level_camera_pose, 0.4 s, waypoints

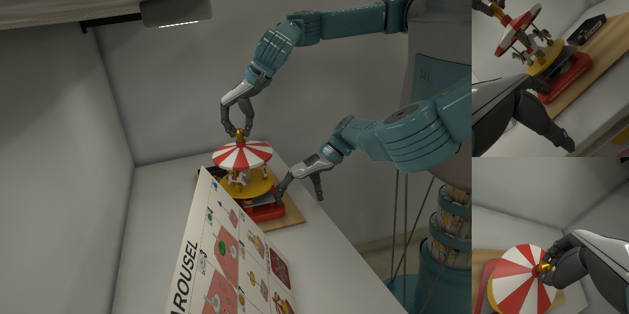R -29 299 760, -1 100 0, -88 0 48, 19, tips 14 28 124, 24 62 125, 6 62 125. L 112 502 730, -16 99 -3, 97 16 15, 96, tips 15 12 123, 24 -106 124, 7 -107 125. Base. Camera 1338, -6 44 90, 99 13 0
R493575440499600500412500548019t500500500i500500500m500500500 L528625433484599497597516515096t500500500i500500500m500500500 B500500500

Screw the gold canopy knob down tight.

R493575440499600501425499566004t503512497i498494498m500497499 L528626433485599498598515515096t500499500m500504501
